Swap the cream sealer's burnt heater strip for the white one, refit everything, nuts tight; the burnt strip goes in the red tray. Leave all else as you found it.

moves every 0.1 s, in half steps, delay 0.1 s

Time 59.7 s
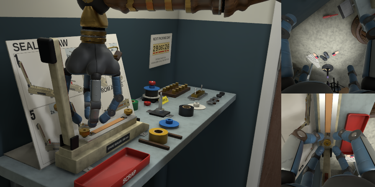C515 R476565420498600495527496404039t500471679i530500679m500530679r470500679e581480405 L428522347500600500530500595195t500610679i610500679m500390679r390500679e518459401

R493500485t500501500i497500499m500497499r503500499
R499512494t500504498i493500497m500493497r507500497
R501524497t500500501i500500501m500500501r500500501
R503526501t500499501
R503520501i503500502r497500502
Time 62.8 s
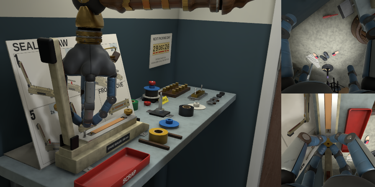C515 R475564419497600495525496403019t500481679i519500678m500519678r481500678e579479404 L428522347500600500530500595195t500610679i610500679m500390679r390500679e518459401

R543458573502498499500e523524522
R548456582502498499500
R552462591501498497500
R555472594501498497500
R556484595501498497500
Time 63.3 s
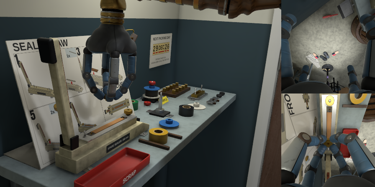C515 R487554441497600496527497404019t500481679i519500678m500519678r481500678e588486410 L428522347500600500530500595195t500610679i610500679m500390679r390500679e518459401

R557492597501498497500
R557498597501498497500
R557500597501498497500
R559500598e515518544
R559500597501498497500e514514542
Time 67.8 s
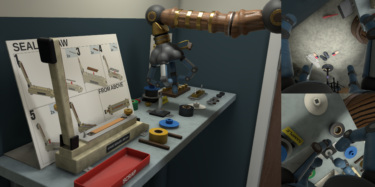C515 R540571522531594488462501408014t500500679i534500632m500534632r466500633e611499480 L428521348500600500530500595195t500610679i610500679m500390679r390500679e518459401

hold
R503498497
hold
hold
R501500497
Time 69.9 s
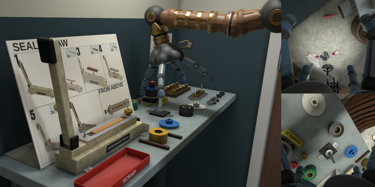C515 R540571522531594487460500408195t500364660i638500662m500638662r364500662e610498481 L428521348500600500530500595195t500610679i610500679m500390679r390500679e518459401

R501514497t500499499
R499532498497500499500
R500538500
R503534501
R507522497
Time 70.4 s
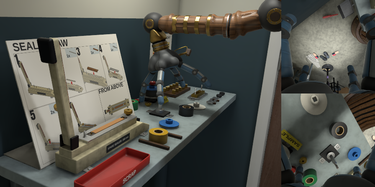C515 R540578522532594486460500408195t500363659i638500662m500638662r363500662e609498484 L428521348500600500530500595195t500610679i610500679m500390679r390500679e518459401

R514508496
R519500494
R524500494
R526498495
R531498495
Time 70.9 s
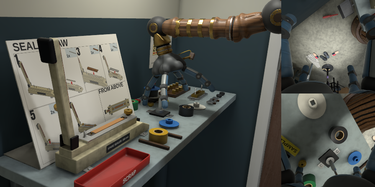C515 R544581521531594486460499408195t500363659i638500662m500638662r363500662e611499479 L428521348500600500530500595195t500610679i610500679m500390679r390500679e518459401

R531498495502500499500
R526498495
R522500495
R515498495
R509498496
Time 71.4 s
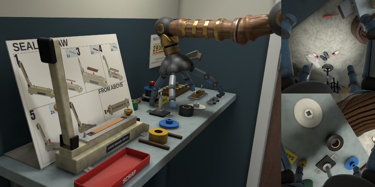C515 R550581520531594486460499408195t500363659i638500662m500638662r363500662e612500469 L428521347500600500530500595195t500610679i610500679m500390679r390500679e518459401

hold
hold
hold
R502498495
R501498493
R508498494
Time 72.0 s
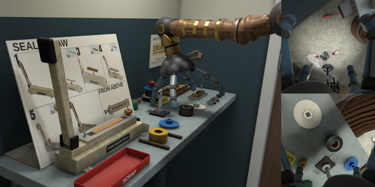C515 R551580520532594486460500408195t500363659i638500662m500638662r363500662e612501467 L428521348500600500530500595195t500610679i610500679m500390679r390500679e518459401

R517498494
R524498496
R529498496
R531500497
R531500497e492500467
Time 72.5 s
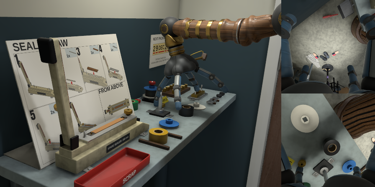C515 R555580519531594486460500408195t500363659i638500662m500638662r363500662e611501460 L428521348500600500530500595195t500610679i610500679m500390679r390500679e518459401

R529498496
R524498496
R521498497
R514498498
R504498498
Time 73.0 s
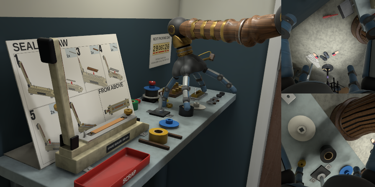C515 R562580519531594486460500408195t500363659i638500662m500638662r363500662e609501451 L428521347500600500530500595195t500610679i610500679m500390679r390500679e517459401

R494494501
R481484502501500502500
R470476502500502504500
R451474509501502506500
R437476517501502506500
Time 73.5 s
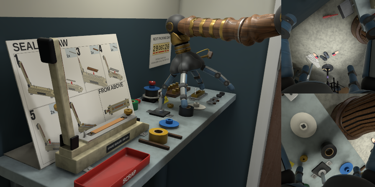C515 R558577519530594486460500409195t500363659i638500662m500638662r363500662e610501454 L428521347500600500530500595195t500610679i610500679m500390679r390500679e517459401

R434488523498500505500
R433500528498500505500
R437506530499502507500e493476621
R441506529497502508500
R453504521498502510500
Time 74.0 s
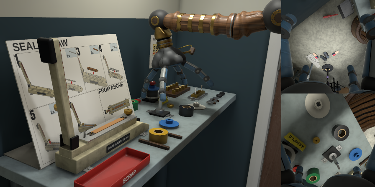C515 R540576526527595487459499409195t500363659i638500662m500638662r363500662e612498484 L428521348500600500530500595195t500610679i610500679m500390679r390500679e518458401

R466502513500502509500
R483500506499502507500
hold
hold
hold
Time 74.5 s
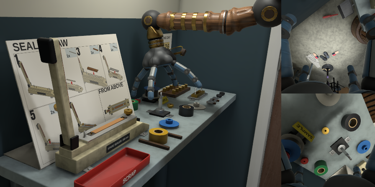C515 R532577530523596485458496409195t500363659i638500662m500638662r363500662e609495493 L428521348500600500530500595195t500610679i610500679m500390679r390500679e518459401

R501502497
R496510500503500501500
R491518504
R495520502
R498518501
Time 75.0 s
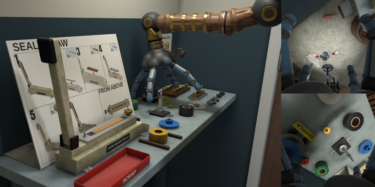C515 R530579530522597486458497409195t500363659i638500662m500638662r363500662e608495494 L428521348500600500530500595195t500610679i610500679m500390679r390500679e518458401

R503512497501500502500
R506506495
R510504493
R515502493
R519500489
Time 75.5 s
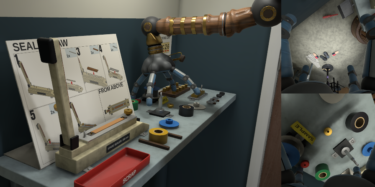C515 R531583530522597486458496409195t500363659i638500662m500638662r363500662e608495493 L428521348500600500530500595195t500610679i610500679m500390679r390500679e518459401

R524498485
R526498484
R528498483
R527498486
R523498488
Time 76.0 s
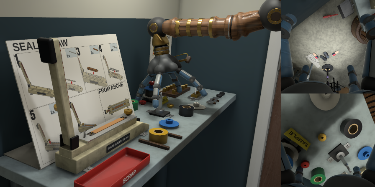C515 R537583527521597486458496409195t500363659i638500662m500638662r363500662e611498484 L428521348500600500530500595195t500610679i610500679m500390679r390500679e518458401

R517500490
R512498492
R503494497
R496492502
R496496502
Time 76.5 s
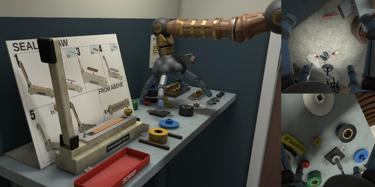C515 R540583525521597486458496409195t500363659i638500662m500638662r363500662e612499479 L428521347500600500530500595195t500610679i610500679m500390679r390500679e518458401

R500498500
hold
hold
hold
hold
R503476497
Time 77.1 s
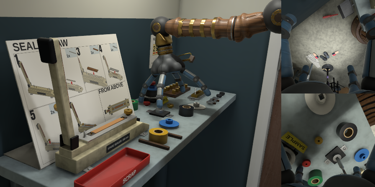C515 R540583526522597486458497409195t500363659i638500662m500638662r363500662e612499480 L428521348500600500530500595195t500610679i610500679m500390679r390500679e518458401

R504450498501496502500
R507428501501486506500
R511416510500476509500t500503503i497500502m500497502r503500502
R523430536498472510500t500502501i498500502m500498502e513500510
R534456566500472509500t500504502i493500504m500493504r507500504e517496534
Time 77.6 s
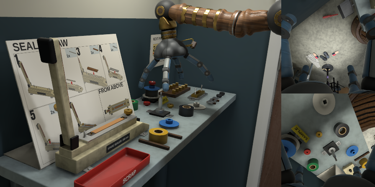C515 R541566528517598489470494405195t500365660i637500662m500637662r364500663e613500474 L428521347500600500530500595195t500610679i610500679m500390679r390500679e518458401

R539482583500474509500t500502502i496500501m500496501r502500500e520492546
R540498589500474509500t500501501i498500501m500498501r502500501
R541504591502472510500t500499500i501500499m500501499r499500499
R540504589502472510500t500500499i497500501m500497501r502500501
R539506588502474510500t500503502i491500505m500491505r508500505
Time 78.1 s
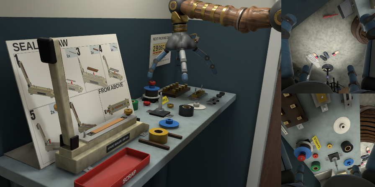C515 R551564552511599493498493400195t500367662i633500664m500633664r368500665e618498484 L428521348500600500530500595195t500610679i610500679m500390679r390500679e517458401

R535508587504474509500t500501501i501500499m500501499r499500499
R528518588503480507500t500500501
R521528587502490505500i505500497m500505497e516470576
R513534578e507468574
R508534567
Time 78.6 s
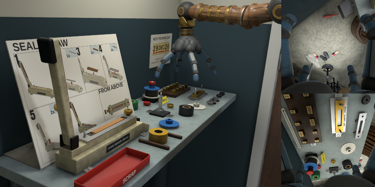C515 R558570577506600495516494402195t500368663i632500664m500632664r369500665e624492501 L428521348500600500530500595195t500610679i610500679m500390679r390500679e517458401

R502526549
R502518534
R501508513
R503500501
hold
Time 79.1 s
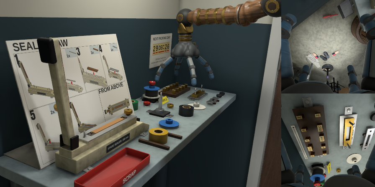C515 R559576588506600495516494401195t500368663i633500664m500632664r369500665e623486513 L428521348500600500530500595195t500610679i610500679m500390679r390500679e517458401

hold
R486504489498492496500
R472512477495486494500
R466524473494486492500
R470536478495490494500
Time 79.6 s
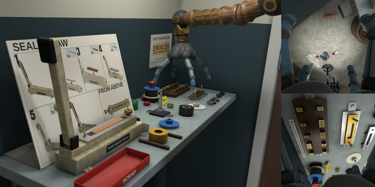C515 R555578585509599493522491403195t500368663i633500664m500632664r369500665e620486515 L428521348500600500530500595195t500610679i610500679m500390679r390500679e517458401

R483534486498494496500
R497526493500498500500
R503520497
R503518497
R501514497
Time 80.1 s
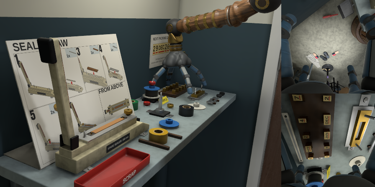C515 R552587583512599492526489404195t500368663i633500664m500632664r369500665e614483518 L428521348500600500530500595195t500610679i610500679m500390679r390500679e518459401

R501510497
R501504497
R501500497
Rr498500499
hold
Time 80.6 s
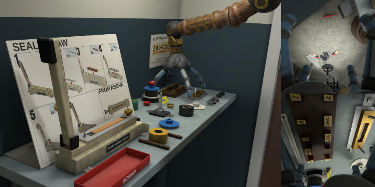C515 R552589583512599492526489404195t500367663i633500664m500632664r369500665e613483518 L428521348500600500530500595195t500610679i610500679m500390679r390500679e517458401

hold
R504496500
R507494501500502500500
R510496507500504500500
R511496510500504500500
R502494505
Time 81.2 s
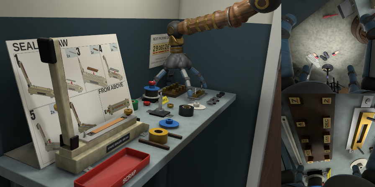C515 R553589584512599492524490404195t500368663i633500664m500632664r367500664e613483518 L428521348500600500530500595195t500610679i610500679m500390679r390500679e517459401

R496494495
R495494494
hold
hold
Rt500503503i497500502m500497502r503500502
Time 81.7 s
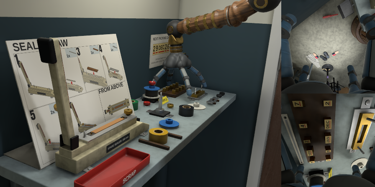C515 R552588585512599492523490403195t500368663i633500664m500632664r367500664e613483519 L428521348500600500530500595195t500610679i610500679m500390679r390500679e517458401

Rt500502501
Rt500504502i493500504m500493504r507500504
Rt500502502i497500501m500497501r503500501
Rt500503502i497500501m500497501r503500501
Rt500506504i494500503m500494503r507500503
Rt500500501i501500500m500501500r499500500
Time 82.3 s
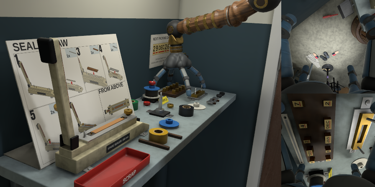C515 R552588585512599492523489403195t500372666i627500667m500627667r373500667e613483519 L428521348500600500530500595195t500610679i610500679m500390679r390500679e517459401

Rt500498500m500503499
Rt500497499
Rt500499499
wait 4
R503496497
hold
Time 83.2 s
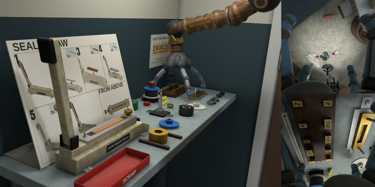C515 R552588585512599492523490403195t500372666i628500667m500628667r372500667e613483519 L428521348500600500530500595195t500610679i610500679m500390679r390500679e517458401

R500496496
hold
hold
R502496499499500498500
Rt500503503i496500503m500496503r504500503
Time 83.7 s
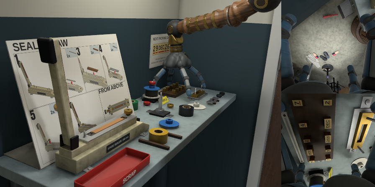C515 R552588584512599492523489403195t500372666i628500667m500628667r372500667e613483519 L428521348500600500530500595195t500610679i610500679m500390679r390500679e517458401

R502496499499500498500t500506504i494500504m500494504r506500504
Rt500506504
Rt500504502i496500502m500495502r505500502
Rt500506502i493500503m500493503r508500503
Rt500505502
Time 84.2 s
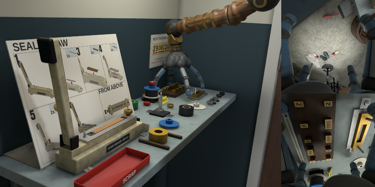C515 R552587585513599492523489403195t500375669i621500671m500621671r378500671e612482520 L428521348500600500530500595195t500610679i610500679m500390679r390500679e517458401

Rm500496502r505499503
R503496497t500504502
R503492497t500505503i498500501m500498501
R503486497r505497502
R503484497t500505503i497500502m500497502r507499503
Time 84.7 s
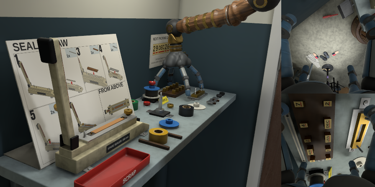C515 R552587585513599492523489403195t500379671i616500674m500616674r380501672e613482520 L428521348500600500530500595195t500610679i610500679m500390679r390500679e517459401

R501488497t500505502i496500502m500496502r508500503
Rt500497499i507500497m500507497r495501498
Rr492500497
hold
hold
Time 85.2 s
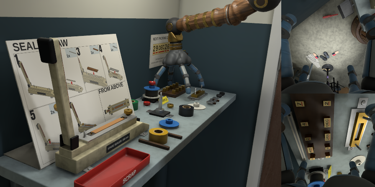C515 R552585585513599491523488403195t500379672i620500672m500620672r380500672e613482520 L428521348500600500530500595195t500610679i610500679m500390679r390500679e517459401

hold
hold
Rt500498498i503500498m500502498r498500498
Rt500492494i508500494m500508494r492500494
hold
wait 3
